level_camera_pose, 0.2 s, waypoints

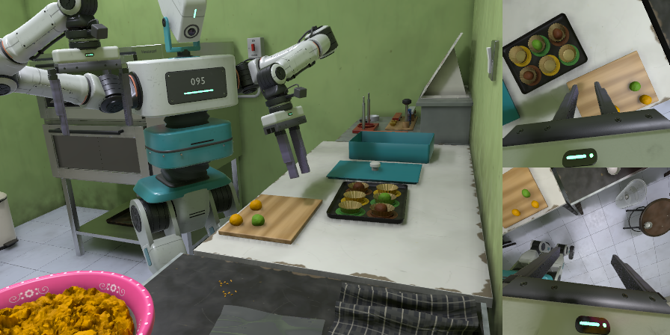R -352 145 931, 0 100 0, -83 0 -56, 128. L 106 326 1075, 23 96 -19, -65 0 -76, 41. Base. Camera 438, -2 28 96, 100 7 0
R412536483500600500417500444128 L527581519523596481435500424041 B500500500

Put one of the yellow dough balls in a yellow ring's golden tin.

L513582518522596481435500424041
